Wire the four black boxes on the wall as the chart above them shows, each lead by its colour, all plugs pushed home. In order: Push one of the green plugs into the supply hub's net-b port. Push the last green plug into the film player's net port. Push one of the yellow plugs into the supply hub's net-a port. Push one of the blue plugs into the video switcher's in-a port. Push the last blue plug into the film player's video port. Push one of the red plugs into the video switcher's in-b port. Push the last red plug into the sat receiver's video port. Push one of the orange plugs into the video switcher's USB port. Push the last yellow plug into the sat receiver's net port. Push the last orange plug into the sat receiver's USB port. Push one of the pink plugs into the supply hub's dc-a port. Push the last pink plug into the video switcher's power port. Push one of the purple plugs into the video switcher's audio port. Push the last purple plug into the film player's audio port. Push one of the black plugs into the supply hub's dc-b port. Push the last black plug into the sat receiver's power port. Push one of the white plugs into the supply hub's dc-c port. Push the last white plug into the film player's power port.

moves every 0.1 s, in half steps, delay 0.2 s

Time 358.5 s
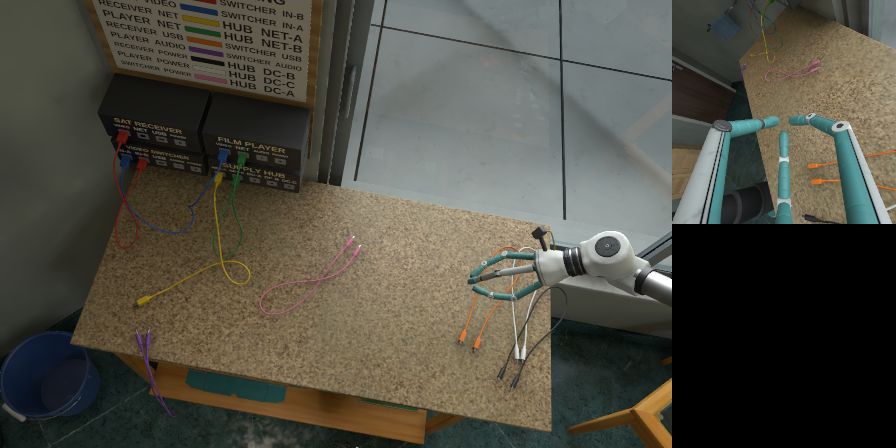C564 R605797362423564498561575525018t500485699i513508700m487508700e709714295

R534560490498454487500e451546542
R532562489497456486500
R534562490495456487500
R534560490497456486500
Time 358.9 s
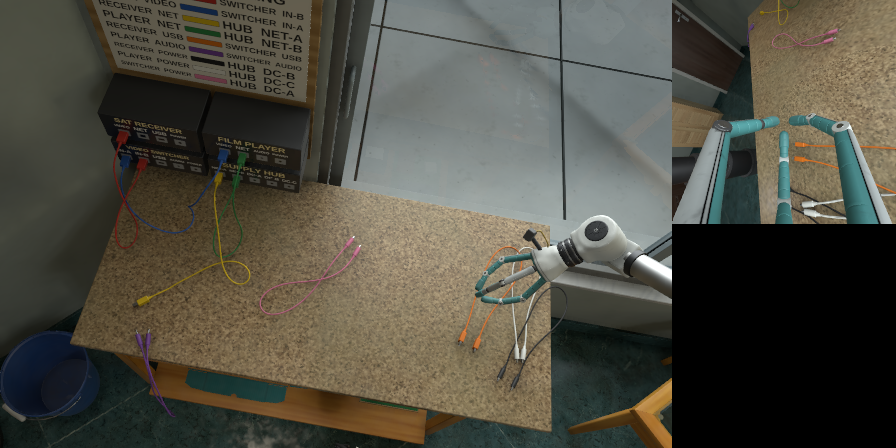C564 R612809359431569477558571540018t500485699i513508700m487508700e702722302

R531560490497454486500e427550545
R531560487497454486500e427558539
R529562489495456487500
R529562489497458489500
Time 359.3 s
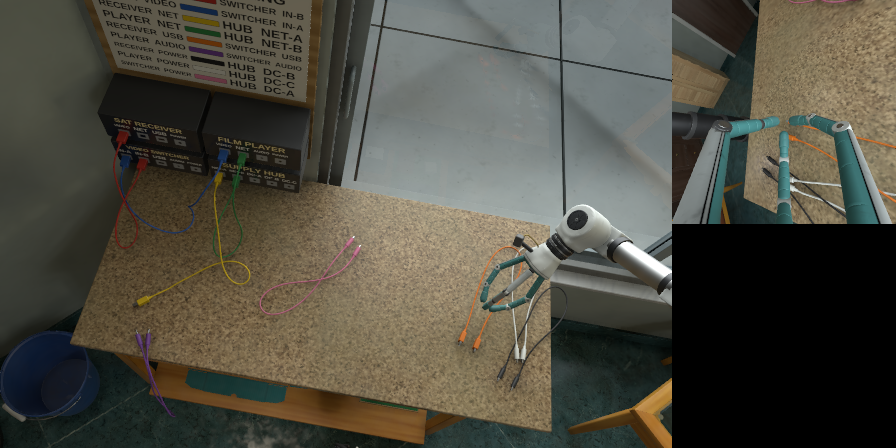C564 R620820357445573458550568554018t500485699i513508700m487508700e691729309

R525564490498464490500e426562522
R519562491498472490500e431560516
R511556491498482493500e444554508
R505542494500490494500e459540503
